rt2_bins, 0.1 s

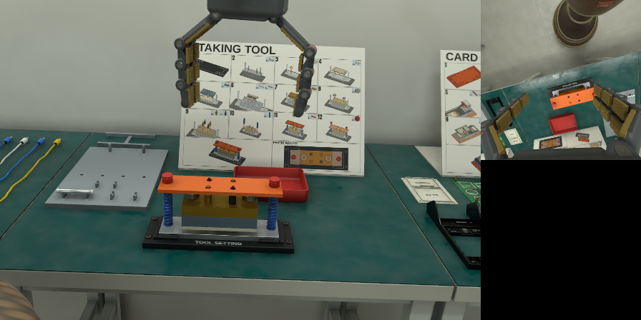R 488 -194 1063, 0 0 -100, 0 100 0, 132. Camera -103 -321 1246, 90 20 -39, 23 -97 4

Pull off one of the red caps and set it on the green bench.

0 128 128 128 128 128 128 77
